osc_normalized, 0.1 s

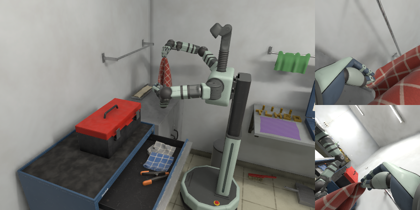R 514 -139 1329, 0 65 -76, 0 76 65, 0, tips 9 33 106, 17 40 105, 3 42 106, -11 38 102. L 553 -89 1104, 5 -98 20, -100 -5 1, 0, tips 13 -33 105, 18 -42 105, 3 -39 106, -11 -38 102. Base. Camera -22 1515 1734, 30 -85 -44, -94 -35 2

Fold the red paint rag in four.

[0.012, -0.002, -0.006, -0.006, 0.001, 0.000, 1.00, 0.000, 0.000, 0.000, 0.000, 0.000, 0.000, 0.000, 0.000, 0.000, 0.000, 0.000, 0.000, 0.011, 0.023, 0.005, 0.036, 0.001, 0.000, 1.00, 0.000, 0.000, 0.000, 0.000, 0.000, 0.000, 0.000, 0.000, 0.000, 0.000, 0.000, 0.000, 0.000, 0.000, 0.000]
